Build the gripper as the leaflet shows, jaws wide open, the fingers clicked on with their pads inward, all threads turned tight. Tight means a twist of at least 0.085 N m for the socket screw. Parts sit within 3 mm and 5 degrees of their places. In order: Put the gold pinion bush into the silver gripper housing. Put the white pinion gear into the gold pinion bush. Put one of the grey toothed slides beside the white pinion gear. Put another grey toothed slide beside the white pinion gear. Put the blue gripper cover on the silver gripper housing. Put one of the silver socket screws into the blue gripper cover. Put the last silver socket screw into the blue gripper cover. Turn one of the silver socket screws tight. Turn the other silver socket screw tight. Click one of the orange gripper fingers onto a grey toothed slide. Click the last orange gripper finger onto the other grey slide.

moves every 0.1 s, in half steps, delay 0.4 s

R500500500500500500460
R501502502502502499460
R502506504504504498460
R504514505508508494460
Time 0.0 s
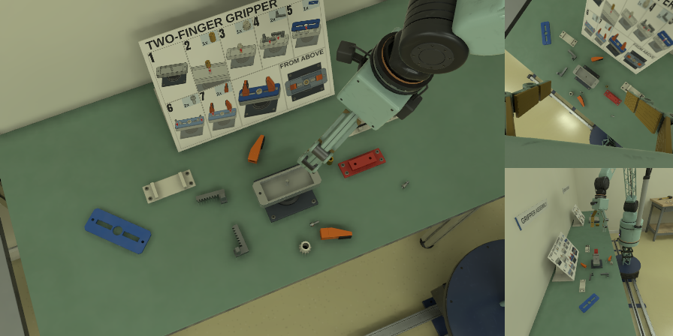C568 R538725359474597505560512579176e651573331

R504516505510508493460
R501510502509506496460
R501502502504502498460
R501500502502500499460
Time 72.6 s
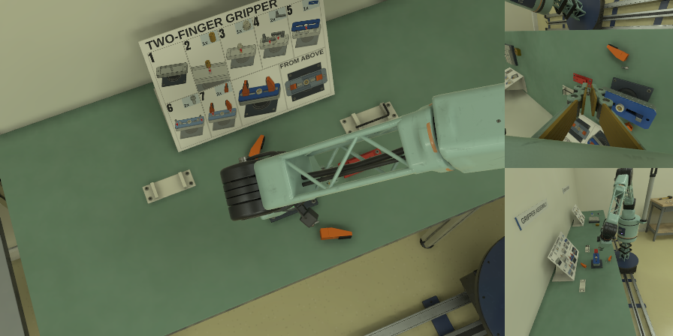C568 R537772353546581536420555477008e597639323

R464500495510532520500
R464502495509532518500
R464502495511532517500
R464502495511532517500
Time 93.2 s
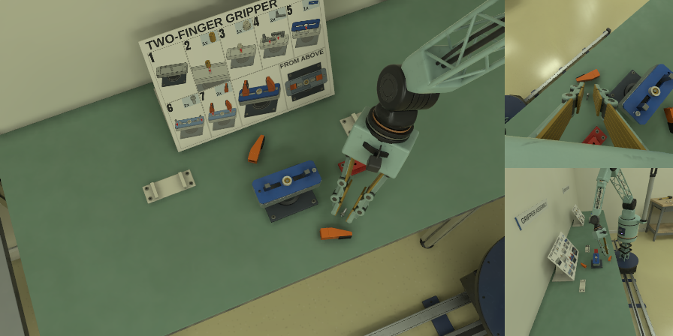C568 R552793344478590462413500549028e623613360

R497498495528500484500
R498498496528502484500
R498498496530502483500
R496498497533500482500
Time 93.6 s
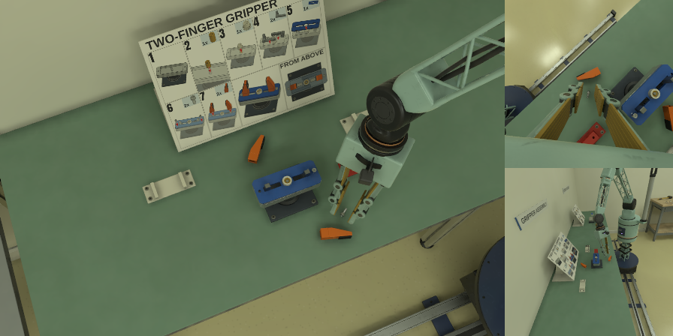C568 R552792343488597477413501549032e622610348

R498500496535500481500
R496500495538500482500
R496500497538500482500
R496502497539500479500
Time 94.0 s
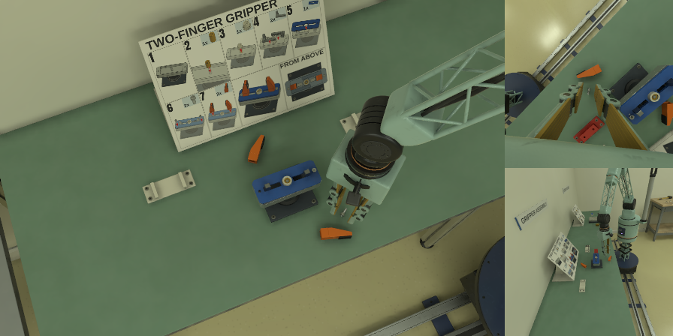C568 R551791342497600493414501550032e620610339

R496502497539500479500
R497502495537500480500
R497504495538500482500
R497506495539500479500
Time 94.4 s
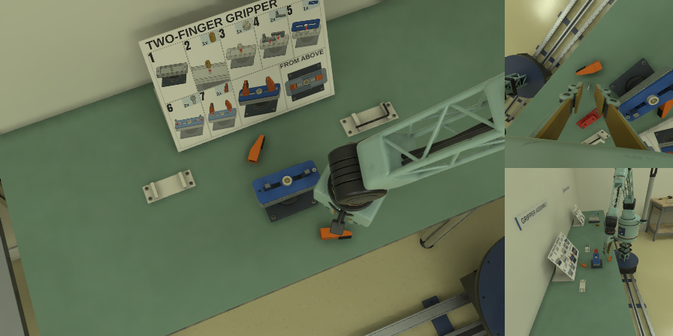C568 R551791342511598516414501551032e615615326

R497508495539500479500
R498508496537500480500
R498508496537500480500
R497510495533500482500
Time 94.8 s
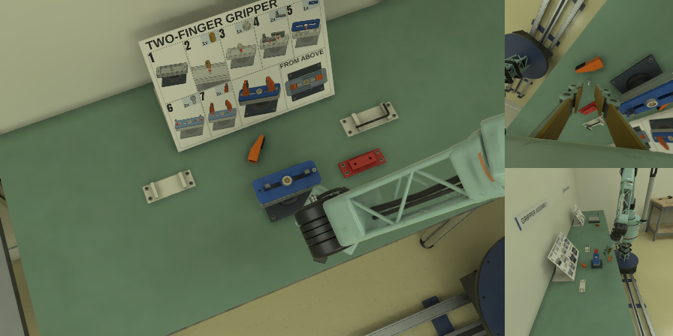C568 R550791341524589539414501551032e606626314

R498510496530498483500
R502506499523498489500
R501506497516498492500
hold
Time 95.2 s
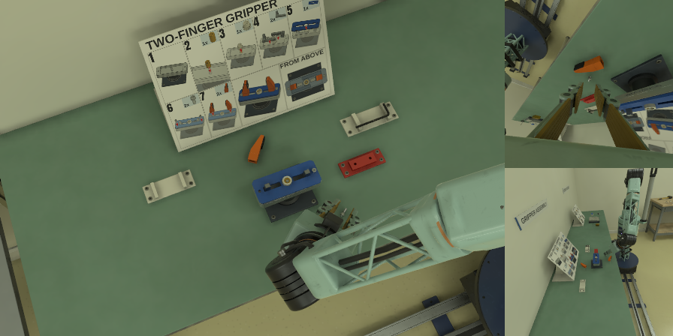C568 R549793340538570560415501553032e595648300

R502502499504500498500
hold
hold
hold
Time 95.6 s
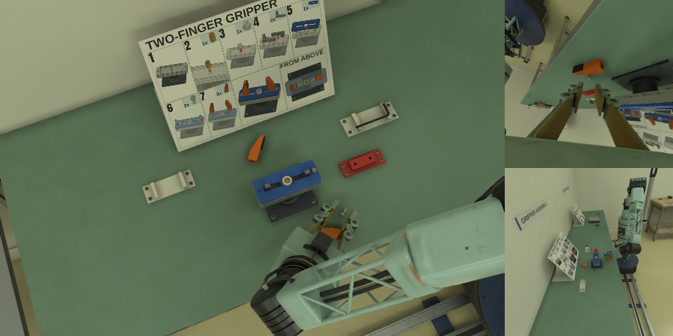C568 R549794339542559569415500552032e591657295

R502506504
R504512507500502500500
R505520511
R507524510500502500500
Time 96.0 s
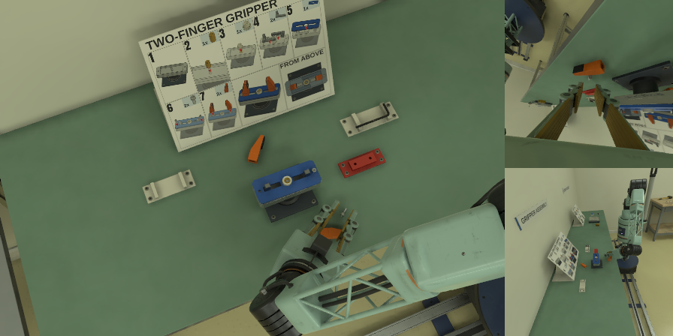C568 R549794339542558570415500552032e591657295

R507524510500502500500
R506520508
R504512505
R503506501
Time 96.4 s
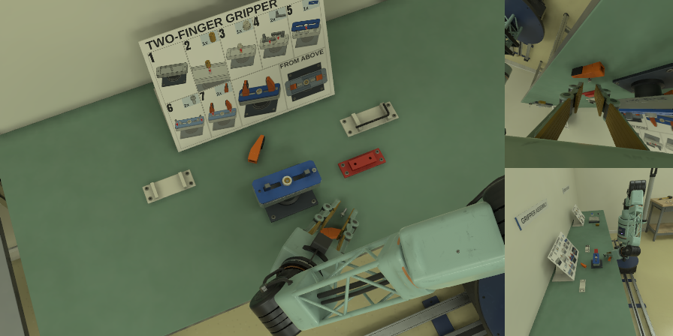C568 R550797341543558569415500553032e590659296

hold
R501502502500500500468
hold
hold
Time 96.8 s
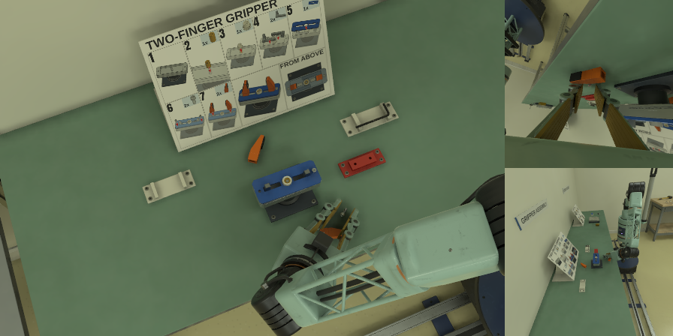C568 R551801342544558569416500554032e589661297

hold
hold
hold
hold
R497496499
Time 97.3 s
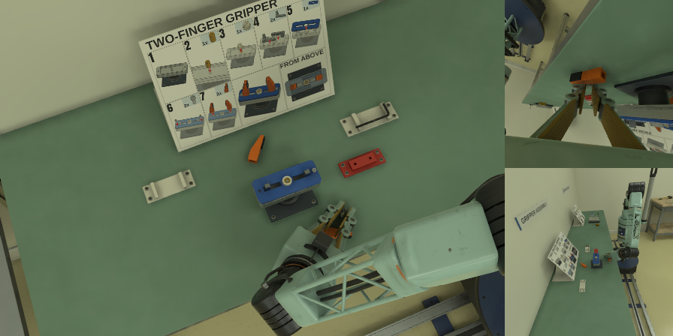C568 R551801343544558569416500554009e589662297

R497488499497498499500
R494480501496494495500
R490474503492488493500
R483470502488482490500
R479466502485478487500
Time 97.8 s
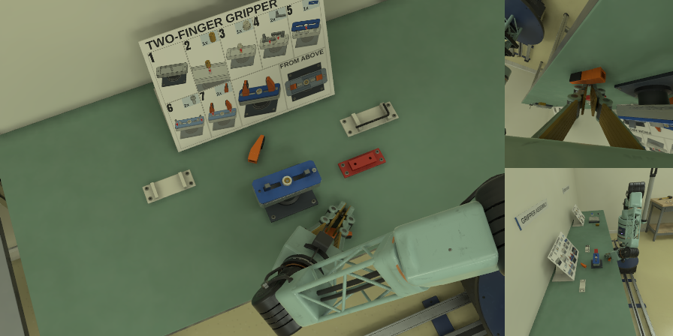C568 R551801343544558569416500554008e589661297

R475466503482474486500
R474468506481472485500
R473470504481472485500
R475474503481472485500
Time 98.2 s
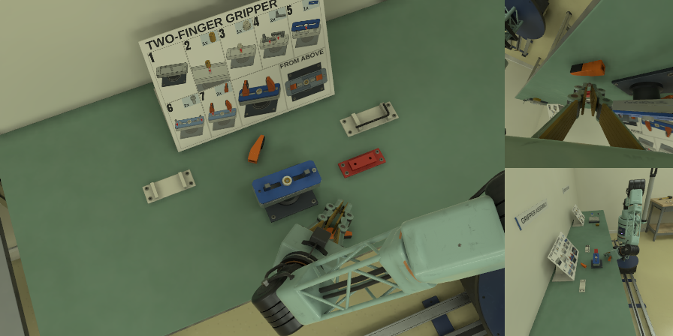C568 R548795343540560569411509544008e592654298

R475474503481472485500
R475476503480472485500
R473478504480472485500
R473478504480472485500
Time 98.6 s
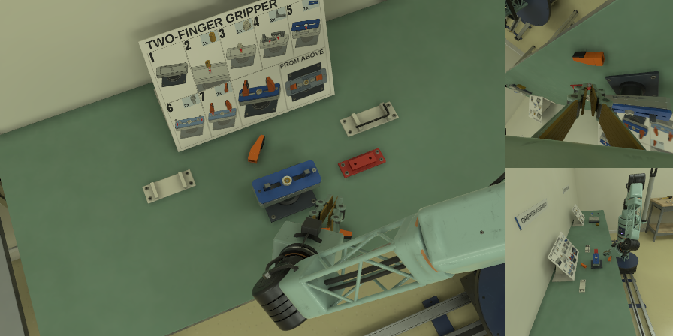C568 R543788344534565568406525523008e595647300

R473480504480472485500
R473482504481470485500
R475482503481472485500
R475484503480472485500
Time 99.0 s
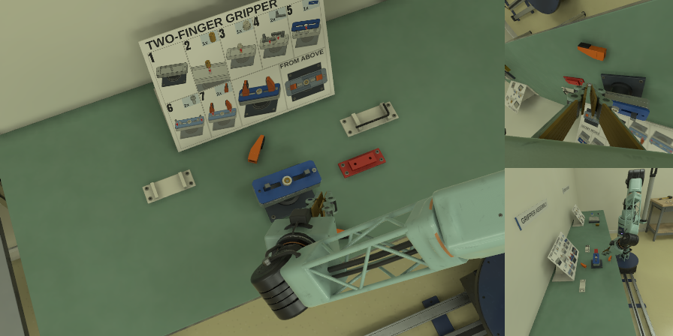C568 R537783345528571564407538498008e598640303

R474484506479472484500
R473486504479472484500
R472486502481472485500
R475488503481472485500
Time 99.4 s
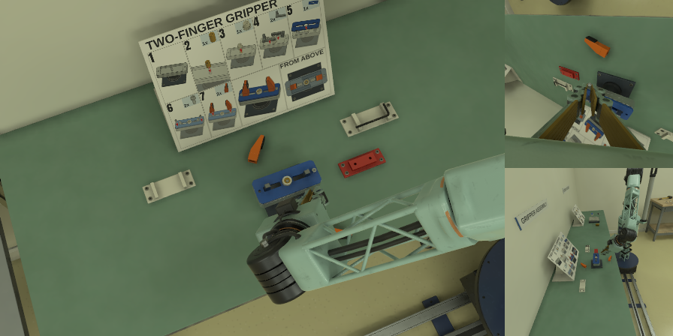C568 R532779345524577559416547473008e600636307

R475488503480472485500
R473488504480472485500
R475488503480472485500
R476490505480472485500
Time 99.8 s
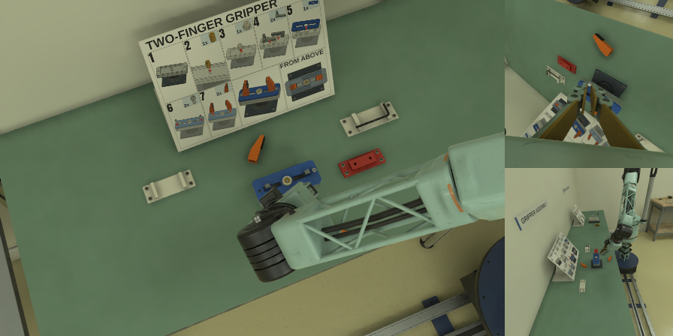C568 R527776346522582553428551452008e601635310

R476492505480472485500
R473490504481472485500
R473492504481472485500
R475494503480472483500
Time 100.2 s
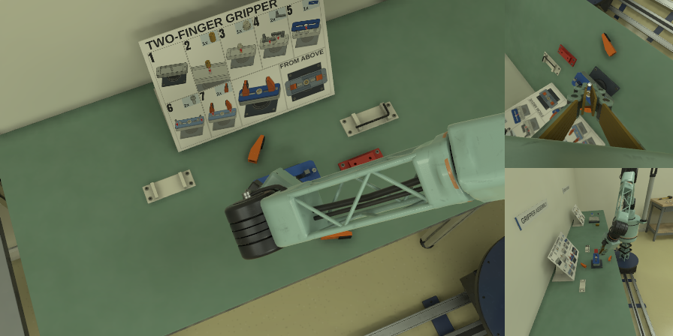C568 R521773347522587544449549429008e600635316

R475496503480472483500
R475498503480472483500
R475498503480472485500
R476500505480472485500
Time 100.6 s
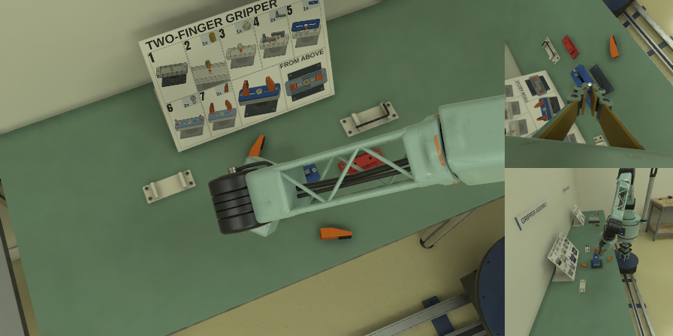C568 R515771348524590536472542414008e597639320

R476500505481472485500
R475504503481472485500
R473506504480472483500
R475508503480472483500
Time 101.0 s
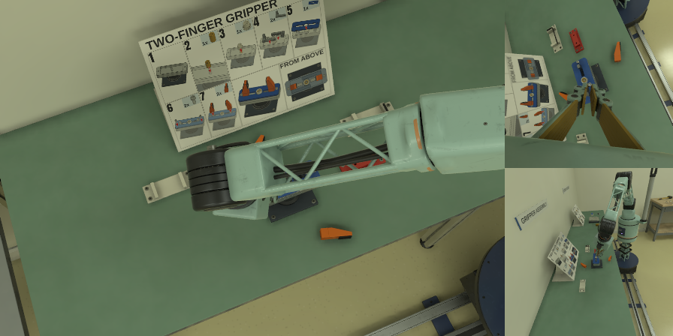C568 R509770348529592528496530405008e593647324

R478512504483474484500
R479516503484476486500
R484520503488482488500
R488526503491488491500
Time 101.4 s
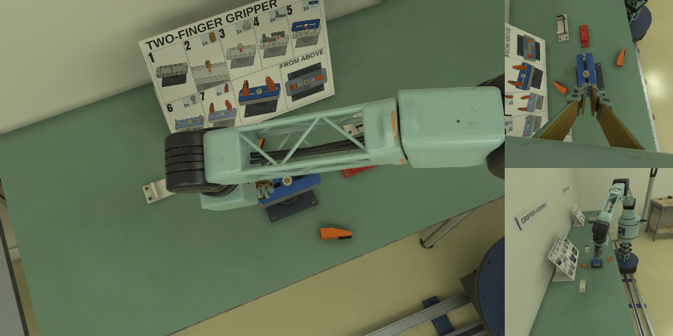C568 R505770349533592522517517403008e589657327

R494528501497492495500
R497528499
R499520498
R500514500
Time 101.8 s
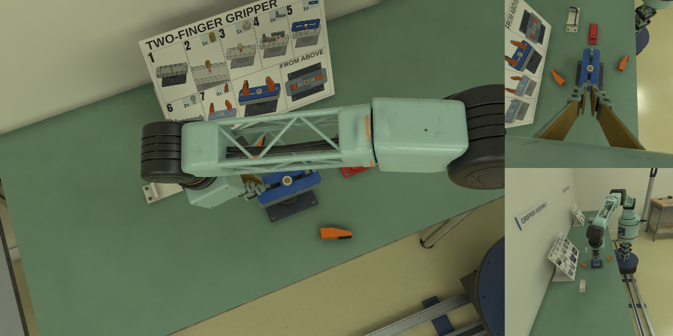C568 R500774350540590517536501407008e581676330

R500506500498500501500
R500502500
hold
hold
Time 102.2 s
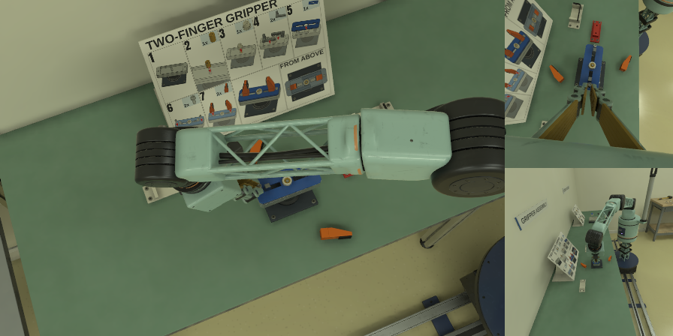C568 R499778350541589517538500408008e580681330

hold
R500504500
R499506498
R499508498
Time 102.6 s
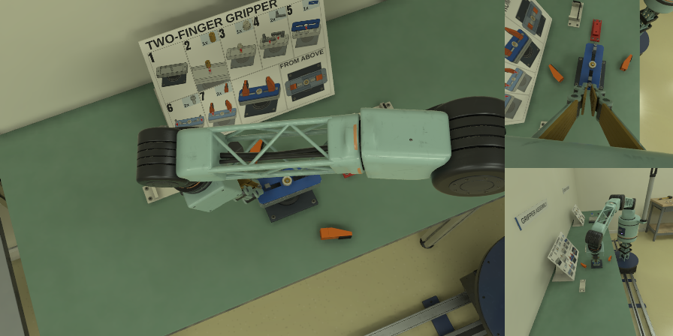C568 R499779350541590517538500408008e580680330

R500508500
R500508500
R500508500
R501504497
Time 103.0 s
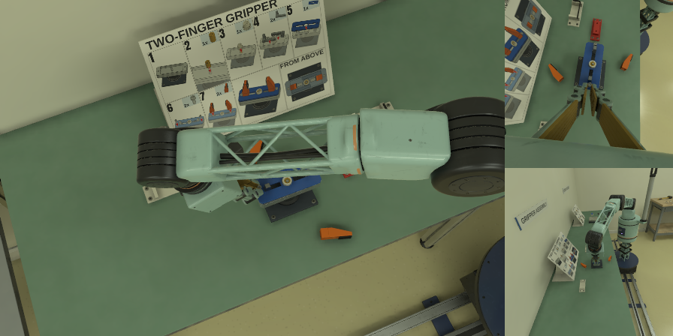C568 R499780350541590517538500408008e580681330

hold
R501498497
R501500497
R501500497
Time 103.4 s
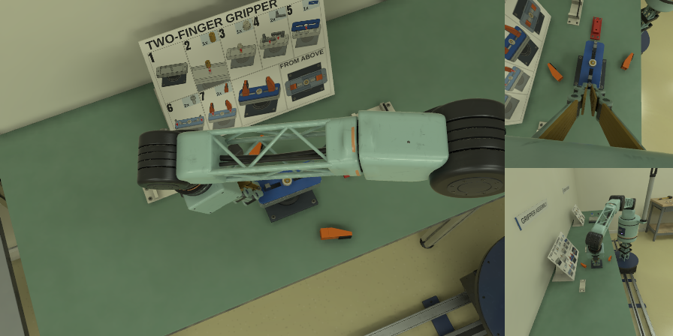C568 R499782350541590517538500408008e580682330

hold
hold
hold
hold
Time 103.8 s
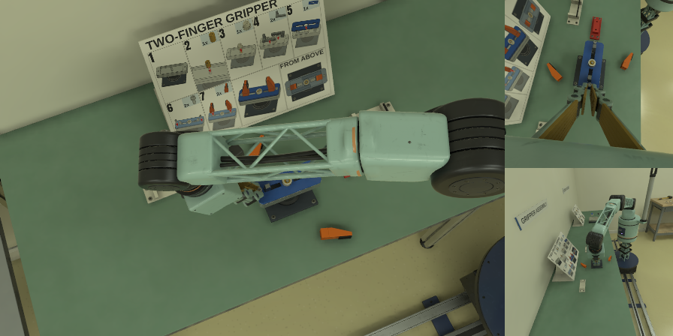C568 R499781349541590517538500408008e580681330

R501500502
R501498502
R499498503
R499500503
hold
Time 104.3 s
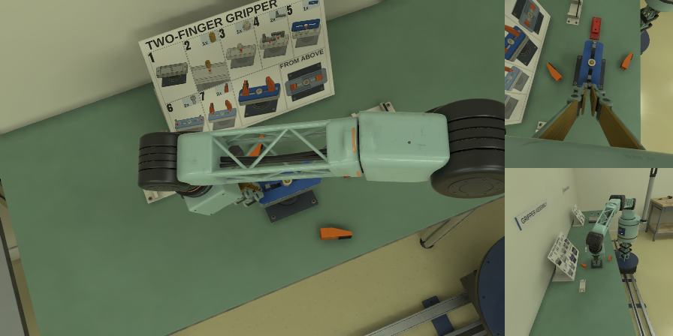C568 R499781349541590517538500408008e580681330

hold
hold
hold
R500504500
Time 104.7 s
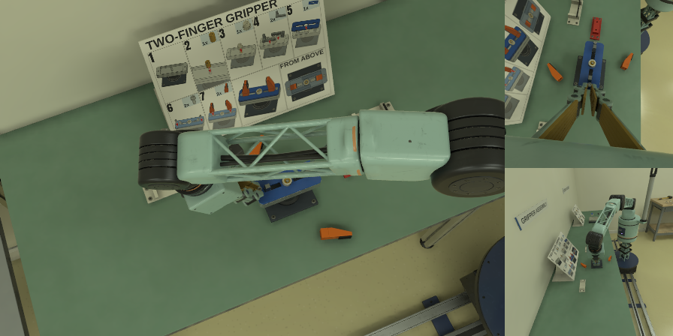C568 R499781349541590517538500408008e580681330

R500506500
R500508500
hold
R501502497
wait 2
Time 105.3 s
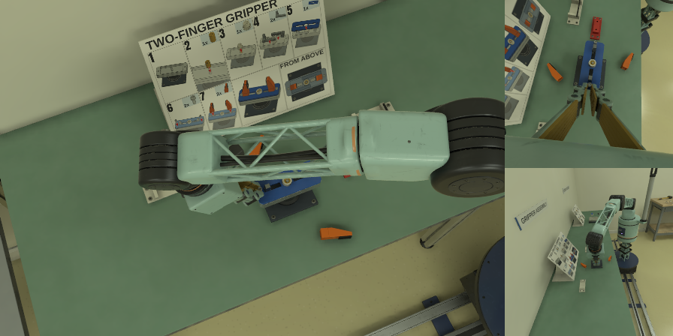C568 R499782350541590517538500408008e580681330

R500502500
R500504500
hold
hold
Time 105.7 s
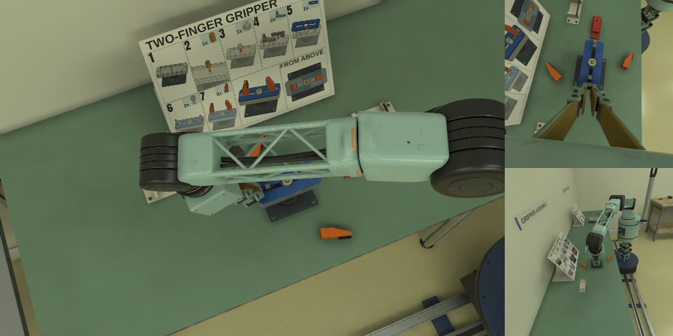C568 R500783349541590517538500408008e580681330

hold
R500500500500500500510
R500500500500500500509
hold
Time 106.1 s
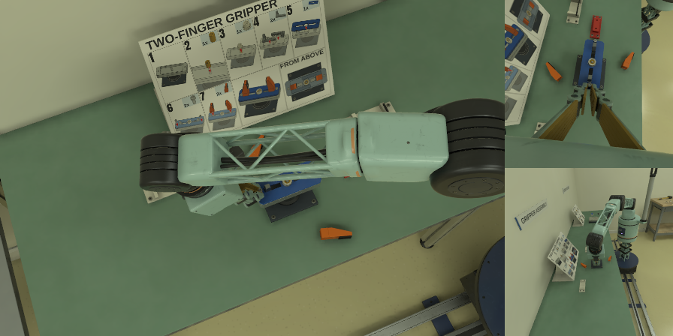C568 R500783349541590517538500408008e580681330

hold
hold
hold
R500498500
R500494500
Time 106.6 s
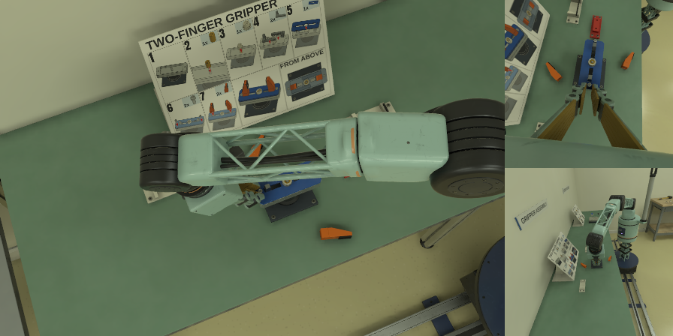C568 R500783349541590517538500408018e580681330

R497486499
R496478497498498501500
R496474497496494502500
R499472498493490504500
R501478497487484506514
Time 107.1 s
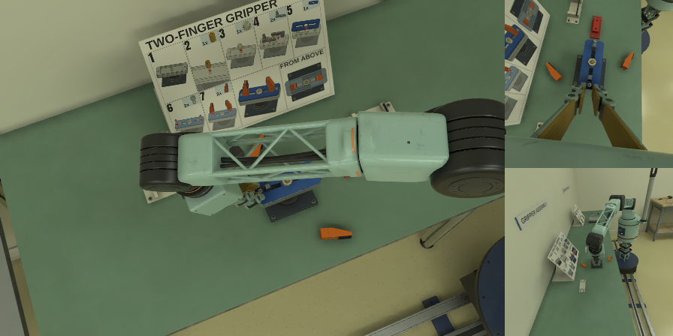C568 R500783349541590517538500408017e580681330

R504482498485478510500
R506488499482476513500
R508492498481474516500
R509496500482474518500
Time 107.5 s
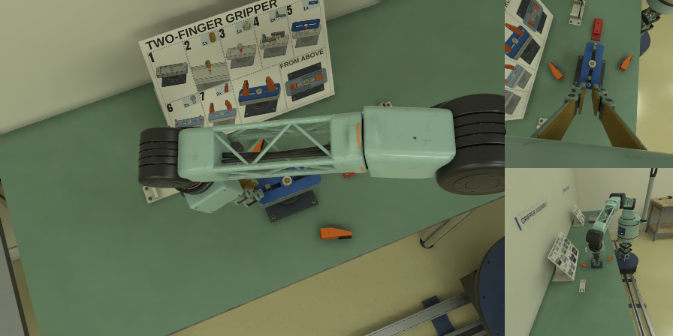C568 R499778349539591516542498409017e581676330

R508498498483474520500
R508502498483474520500
R508504498485472520500
R506508499487474520500
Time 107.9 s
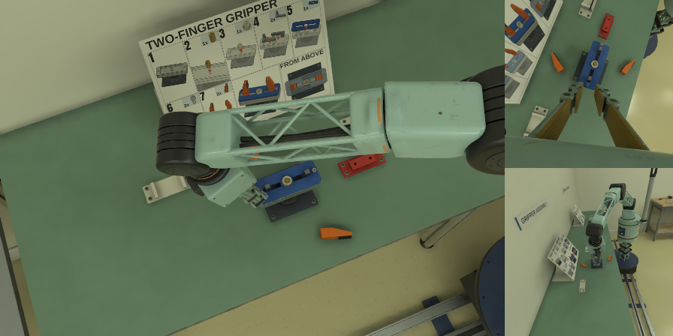C568 R500775348529595511558491419031e588659332

R507512496489476519500
R506516499491480518500
R506518499494486514500
R503514501495492509500
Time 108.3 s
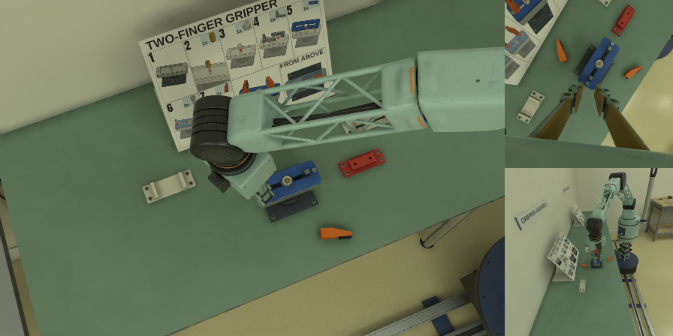C568 R502777348513599504577492436032e597640336

R502512499
R502508499
hold
hold
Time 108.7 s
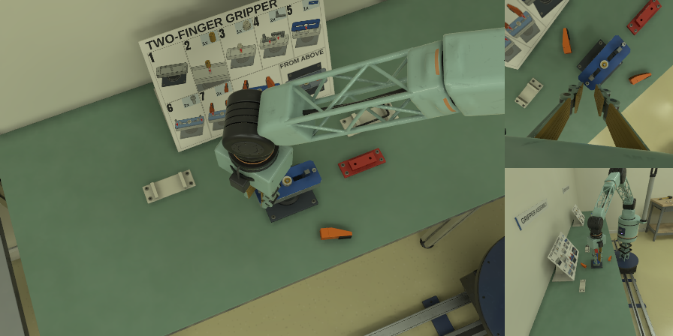C568 R504780348502600500585498447032e602633337

hold
R509500496
R517500494
R525498515
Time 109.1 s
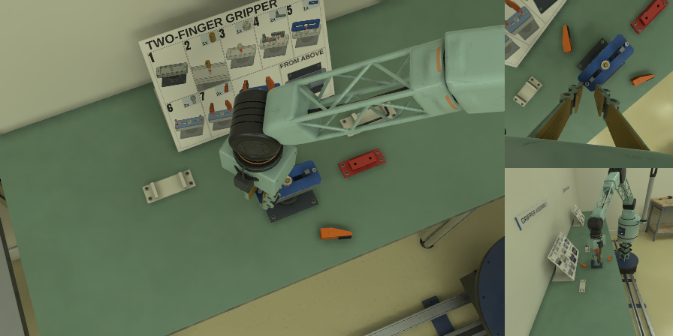C568 R504781348501600499585498448032e602634338

R530498534
R519498535
R499500516
R480502485
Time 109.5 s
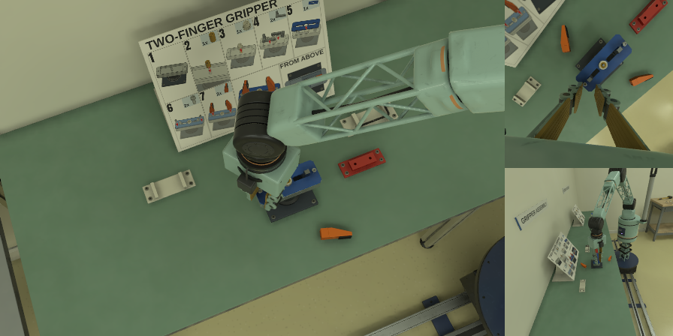C568 R505782347501600499585499448033e602632337

R474500464
R490498465
R511500486
R523502515
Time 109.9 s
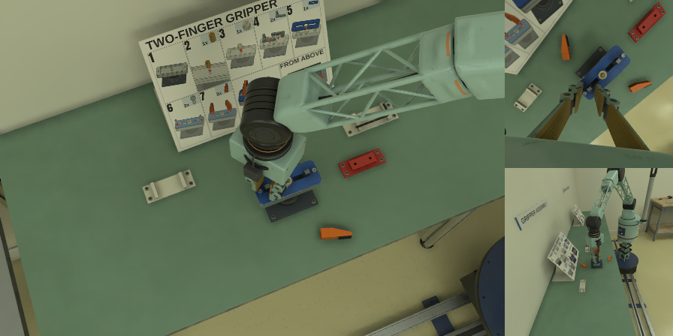C568 R507781352501600499585499448032e604631341

R531500536
R519500535
R499500516499500498500
R480500485
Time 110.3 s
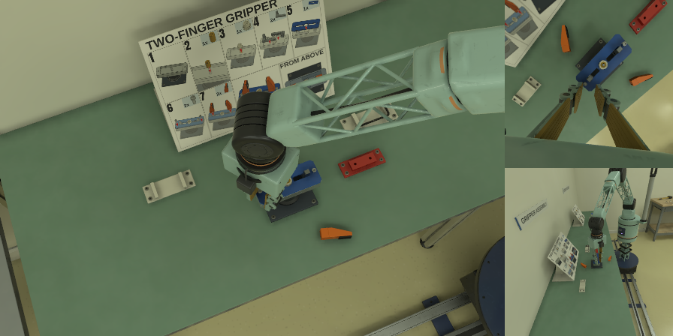C568 R506782348501600500585499448033e603632338

R475500463
R490500467
R511500486
R523500515
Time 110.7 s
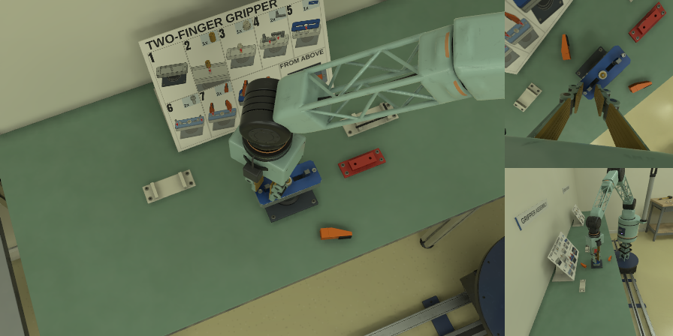C568 R507782352501600499585499448032e604631341

R531500536
R519498535
R499498516
R480500485
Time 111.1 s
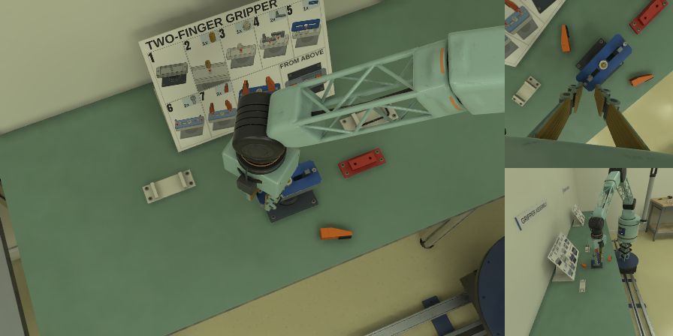C568 R505782347501600500586499448033e602632337

R474502466
R490500465
R511500486
R523500515
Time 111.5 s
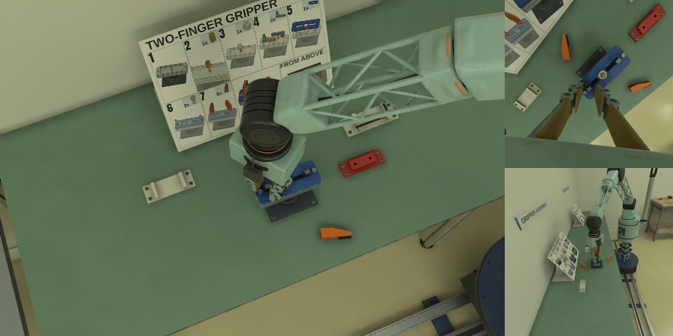C568 R507781352501600499585499448032e604631340

R531500536
R519500535
R500502518
R480502485
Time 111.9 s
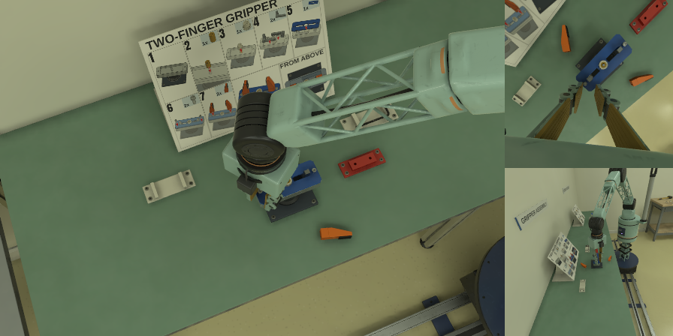C568 R505782347501600500586499448033e602632337

R474500464
R489500468
R511502486
R525500515
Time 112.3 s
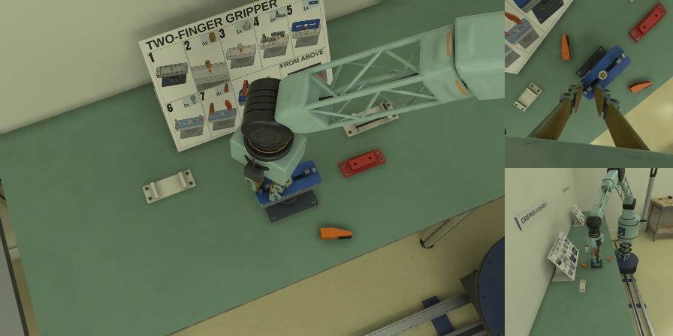C568 R506782351501600499585499448032e603632340

R528500535
R519502535
R502500517
R480502485
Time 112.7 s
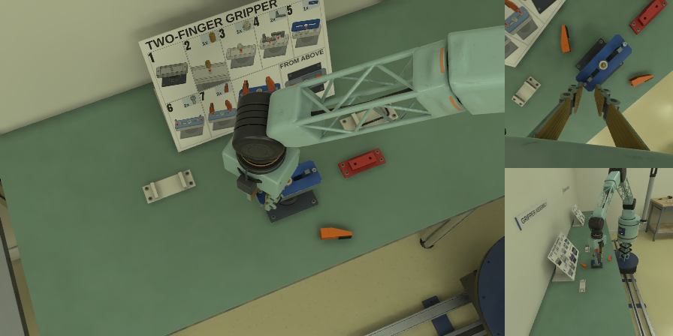C568 R506781348501600500586499448033e603631338

R474502464
R488500466
R511500486
R526500516
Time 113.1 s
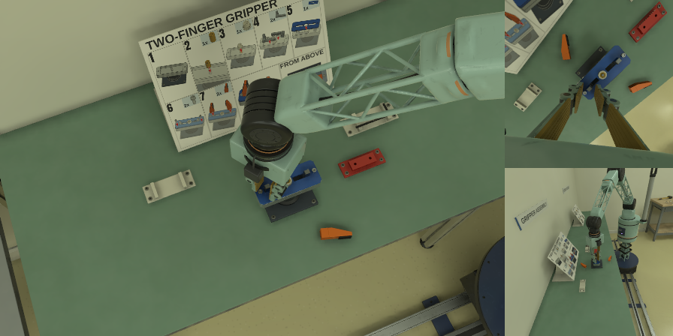C568 R506782351501600499585499448032e603632340

R531500536
R519498535
R499498516
R480498485
